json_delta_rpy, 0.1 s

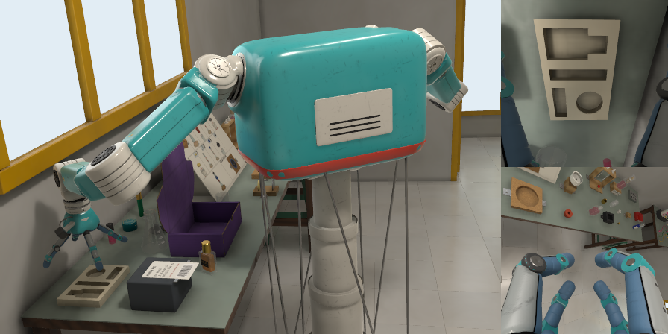R 525 -299 349, 74 15 -66, 32 -94 14, 36, tips 0 -24 123, 25 0 123, 0 25 123, -25 0 123. L 118 609 84, 2 0 -100, -24 97 0, 126, tips 0 96 107, 98 0 107, 0 -98 107, -98 0 107. Base. Camera -1190 591 685, 90 -29 -31, -33 -94 -8

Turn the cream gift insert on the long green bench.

{}
